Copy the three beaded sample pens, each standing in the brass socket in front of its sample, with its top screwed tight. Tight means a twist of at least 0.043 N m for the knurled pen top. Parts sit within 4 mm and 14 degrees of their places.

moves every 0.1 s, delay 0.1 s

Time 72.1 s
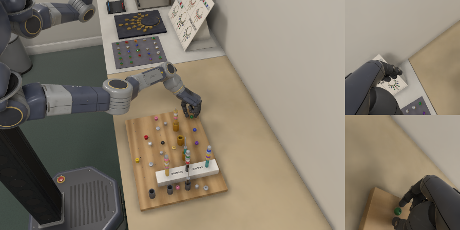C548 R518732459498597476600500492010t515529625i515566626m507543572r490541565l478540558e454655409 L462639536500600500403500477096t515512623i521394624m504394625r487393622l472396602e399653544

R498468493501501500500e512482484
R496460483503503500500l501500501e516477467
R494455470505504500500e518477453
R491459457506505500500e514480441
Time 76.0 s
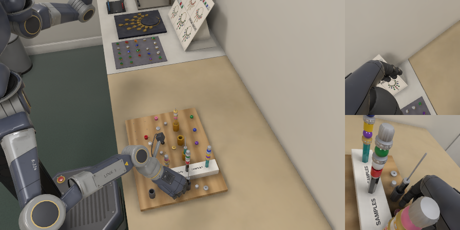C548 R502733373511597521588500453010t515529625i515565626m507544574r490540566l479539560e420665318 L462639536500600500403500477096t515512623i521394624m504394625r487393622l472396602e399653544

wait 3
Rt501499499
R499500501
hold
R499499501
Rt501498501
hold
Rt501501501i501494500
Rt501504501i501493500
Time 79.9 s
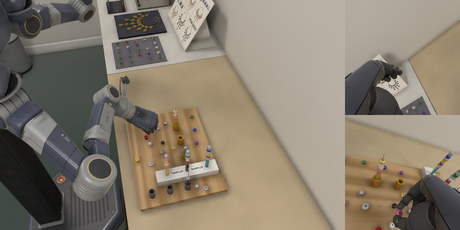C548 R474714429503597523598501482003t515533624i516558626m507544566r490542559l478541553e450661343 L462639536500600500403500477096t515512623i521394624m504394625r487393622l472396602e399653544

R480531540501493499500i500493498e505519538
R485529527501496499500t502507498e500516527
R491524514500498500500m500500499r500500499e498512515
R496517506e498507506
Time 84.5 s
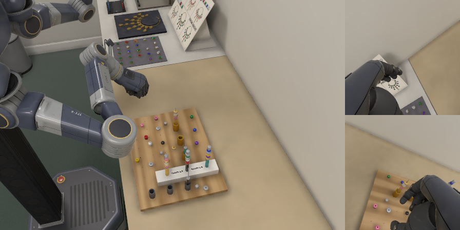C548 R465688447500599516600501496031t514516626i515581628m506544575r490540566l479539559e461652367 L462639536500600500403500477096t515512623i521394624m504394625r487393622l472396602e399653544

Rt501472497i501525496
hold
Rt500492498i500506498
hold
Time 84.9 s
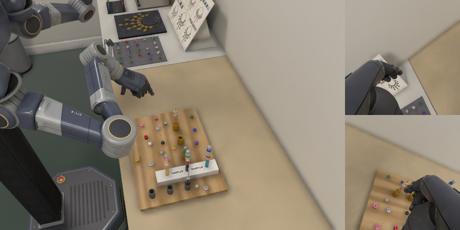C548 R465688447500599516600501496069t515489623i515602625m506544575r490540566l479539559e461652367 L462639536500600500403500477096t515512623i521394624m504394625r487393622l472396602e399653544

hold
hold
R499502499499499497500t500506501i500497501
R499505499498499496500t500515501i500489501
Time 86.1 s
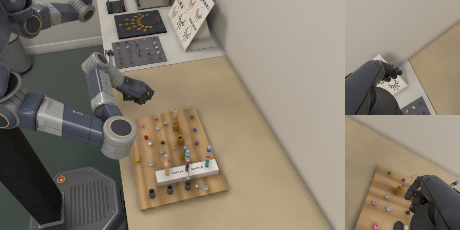C548 R465699447504600509600496500024t517520607i516574608m506544575r490540566l479539559e461654368 L462639536500600500403500477096t515512623i521394624m504394625r487393622l472396602e399653544

R499523499498499500500t501506500i501495500
R499525498498499500500t500498500i500499500
R499526498498499500500t499497499i500497499m500500498r500500498l500500499e497508501
R499525499498499500500t500500499i500498500m500500499r500499500l500500501e498507501
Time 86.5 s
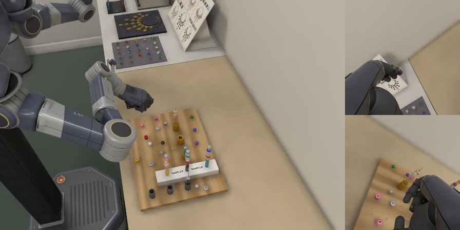C548 R465710446503600505600496501016t517525607i517568608m506544575r490540566l479539559e460658368 L462639536500600500403500477096t515512623i521394624m504394625r487393622l472396602e399653544

R499523499t500503500m499500500r500500501e497508501
R499521499m500500501r500500501l500500501e497507499
R499520499t500501500i500498500r500501500l500500499
R500519499t500501500i500499500l500500499
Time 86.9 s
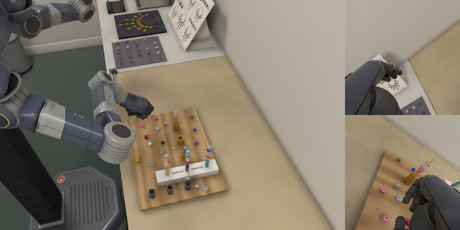C548 R465722446503600503600496502013t517527606i517566608m506543574r490540566l479539560e458662369 L462639536500600500403500477096t515512623i521394624m504394625r487393622l472396602e399653544

R499517499t500501499i500498499r500500499
R500515499t500501500i500501500r500499500
R499511499500499500500r500500501
R499507499
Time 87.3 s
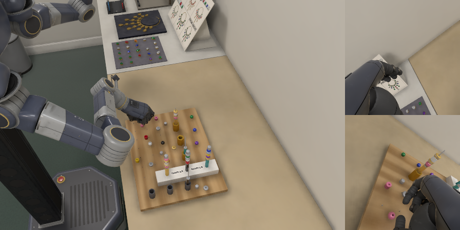C548 R465728447503600503600497502012t517528606i517565607m506543574r490540566l478539559e456665369 L462639536500600500403500477096t515512623i521394624m504394625r487393622l472396602e399653544

R499506499
R499506499
Rr500500499
hold
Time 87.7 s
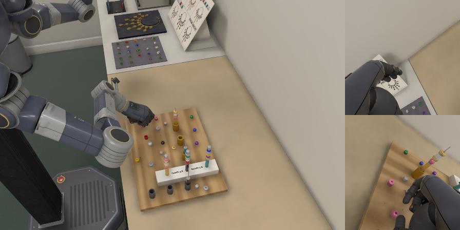C548 R465731446503600503600497503012t517528606i517566608m506544574r490540567l478539559e456667369 L462639536500600500403500477096t515512623i521394624m504394625r487393622l472396602e399653544

hold
R499504499500501500500e501499503
R499508499
R499513500
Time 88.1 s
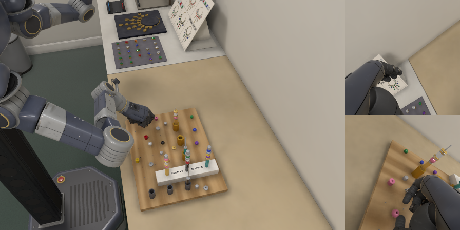C548 R465732446503600503600497502012t517528606i517566608m506544574r490540566l478539559e456666369 L462639536500600500403500477096t515512623i521394624m504394625r487393622l472396602e399653544

R498516500
R498514499
R499509499
R500504499
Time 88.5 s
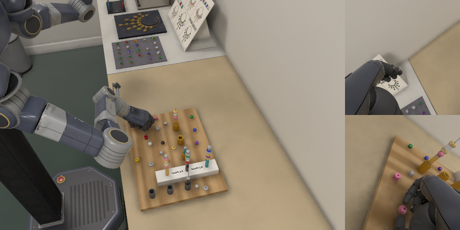C548 R465739447503600503600497502012t517528606i517566608m506544574r490540566l478539559e454669370 L462639536500600500403500477096t515512623i521394624m504394625r487393622l472396602e399653544

hold
hold
Rt501499501
Rt501504501i500496500
hold
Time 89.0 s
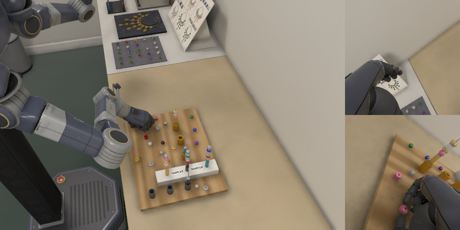C548 R465739447503600503600497502012t517528606i517566608m506544574r490540566l478539559e454670370 L462639536500600500403500477096t515512623i521394624m504394625r487393622l472396602e399653544

Ri501495500
Ri501495500
R500500499t500502500i500495500
R500497499i500495500
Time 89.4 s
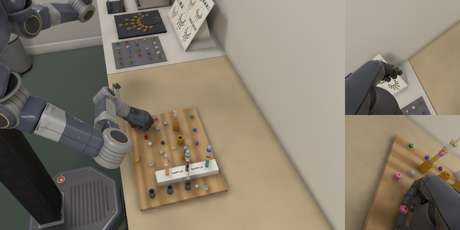C548 R465739447503600503600497502006t517531606i518561608m506544574r490540566l478539559e454670370 L461639536500600500403500477096t515512623i521394624m504394625r487393622l472396602e399653544

R499491499t500500499i500499499
R499482499t501502498i501498498m500500497r500500497l501500498e505491499
R501472498e507486498
R506460498t501504499i501496499m500500497r500500497l501500497e508482496
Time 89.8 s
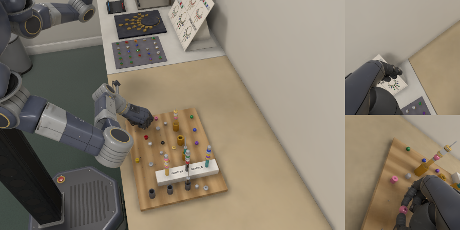C548 R465733447503600503600497502005t517532606i518559608m506544573r490540564l479539558e455668370 L462639536500600500403500477096t515512623i521394624m504394625r487393622l472396602e399653544

R512452497m500500497r500500497e510477494
R524451496i500495498m500500497l500500498e510475490
R535455494m500500497r500500497l500500498e508474487
R544464492m500500497r500500497l500501498e505477487
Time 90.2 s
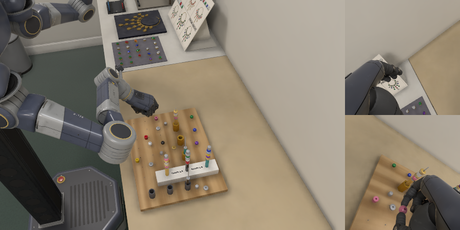C548 R474713446503600503600497502004t518533606i518559608m506544569r490540561l479539555e459658367 L462639536500600500403500477096t515512623i521394624m504394625r487393622l472396602e399653544

R550472491e503481488
R547479492t500503498m500500497r500501498l500501498e502485491
R540484493e502487495
R527490495
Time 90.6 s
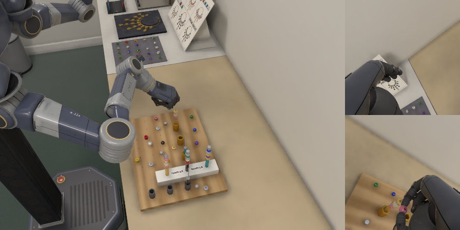C548 R494701443503600503600497502003t518533606i518559608m506544566r490541558l479540553e461649362 L462639536500600500403500477096t515512623i521394624m504394625r487393622l472396602e399653544

R516494497m500501499r499501499l500501499
R507497498
hold
hold
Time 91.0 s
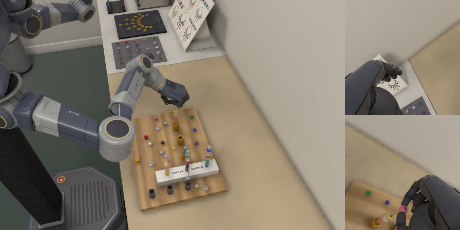C548 R501699442503600503600497502003t518533606i518559608m506545564r490542557l478542552e462647361 L462639536500600500403500477096t515512623i521394624m504394625r487393622l472396602e399653544

hold
hold
hold
R498500499
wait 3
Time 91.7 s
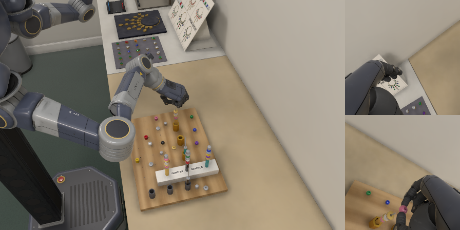C548 R501699442503600503600497502003t518533606i518559608m506545564r490542557l478542552e461647361 L462639536500600500403500477096t515512623i521394624m504394625r487393622l472396602e399653544

R499506499
R500512499
R500512499
R499510499
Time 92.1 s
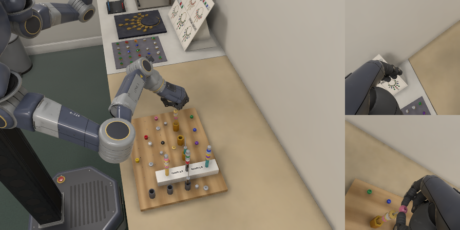C548 R501703442503600503600497502003t518533606i518559608m506545564r490542557l478542552e461649361 L462639536500600500403500477096t515512623i521394624m504394625r487393622l472396602e399653544

R499510499
R499509499
R499509499
R499509499e500502502
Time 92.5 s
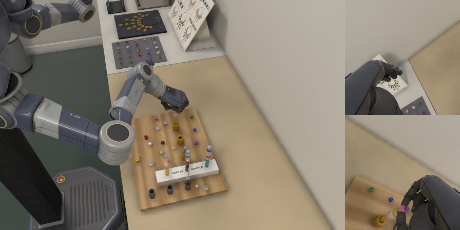C548 R501708442503600503600497502003t518533606i518559608m506545564r490542557l478542552e460652361 L462639536500600500403500477096t515512623i521394624m504394625r487393622l472396602e399653544

R499506499
hold
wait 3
Rt500502499i501496498r500501500
Rt500501500i500499500r500501500
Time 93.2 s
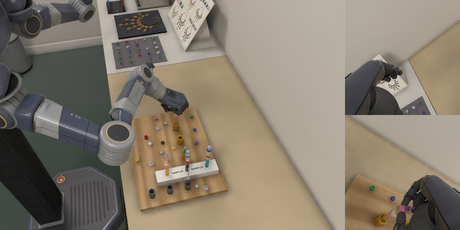C548 R501710442503600503600497502003t518533606i518559608m506545564r490542557l478542552e460652361 L462639536500600500403500477096t515512623i521394624m504394625r487393622l472396602e399653544

Rt500499500i500501500r500499500
Rt500497500i500502500r500499500
Rt500496501i500503500
Rt500495500i500504499
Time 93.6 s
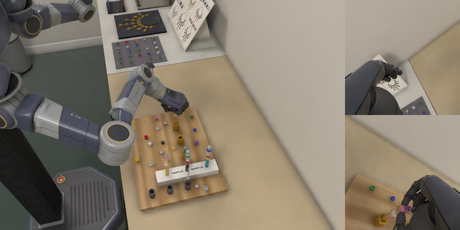C548 R501710442503600503600497502006t518532606i518561608m506545564r490541557l478541552e460652361 L462639536500600500403500477096t515512623i521394624m504394625r487393622l472396602e399653544

Ri499506500m500499504r500500502l500500502
Rm500500506r500499506l500500503
Rm500500506l500499504
Rm500500506r500500504
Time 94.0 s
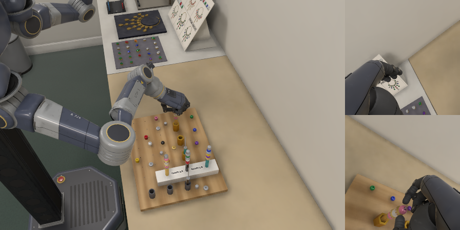C548 R501710442503600503600497502013t518527606i517566608m506544567r490541560l478541553e460652361 L462639536500600500403500477096t515512623i521394624m504394625r487393622l472396602e399653544

R499498499r500500502l501498504
R499494499m500499503r500500502
R499489499500502500500r500500502l501499503
R498489495500509500500r500500502
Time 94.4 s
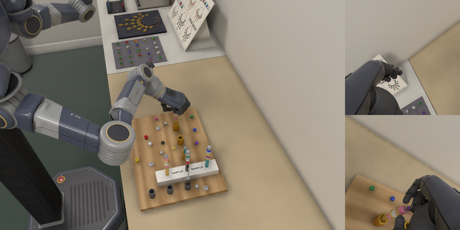C548 R501709442503600503600497502013t518527606i517567608m506544573r490540564l479539558e460652361 L462639536500600500403500477096t515512623i521394624m504394625r487393622l472396602e399653544

R497493489500517500500
R497503482500529500500e501505513
R496513477500539500500e500512520
R495522474500546500500e498518523
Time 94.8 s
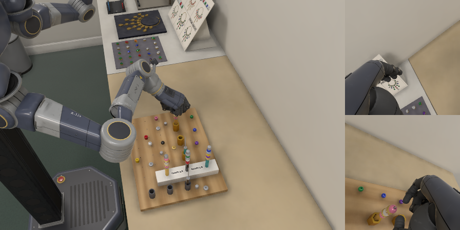C548 R500706437504600503597497475013t518527606i517567608m506543574r490540566l479539559e461652365 L462639536500600500403500477096t515512623i521394624m504394625r487393622l472396602e399653544

R495527471500549500500e495523524
R496529471500549500500e493523523
R495530472500548500500e492521521
R495529477499540500500e492518518
